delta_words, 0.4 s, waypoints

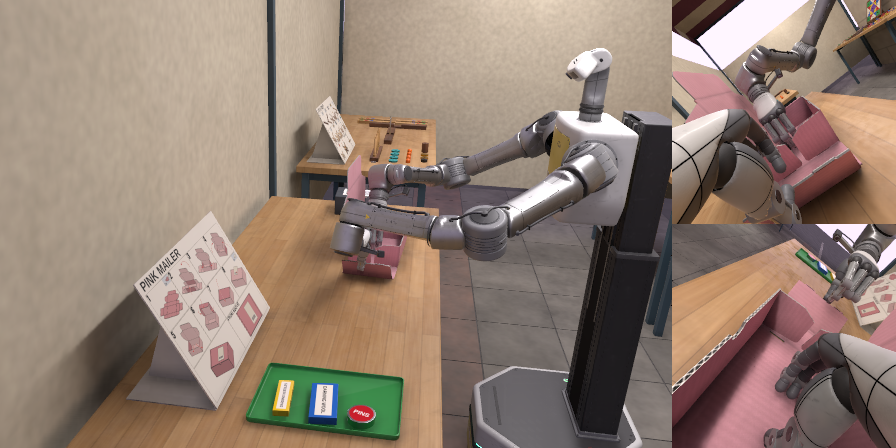R 159 765 1816, 0 100 1, -23 1 -97, 42, tips 14 21 134, 24 78 135, 6 79 135, -11 81 132. L 101 716 1585, 9 90 43, -21 44 -87, 6, tips 17 -36 120, 18 -70 124, 7 -47 80, -11 -44 72. Base. Camera 784, 1 36 93, 100 -3 0

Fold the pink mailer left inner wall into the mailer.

R right 1 down 7 tipaway 0 open 7t500501500i501509502m500504502 L right 6 down 6 away 19 tipnear 2 open 3t499507502i501508500m500501500r500500500 B500500500
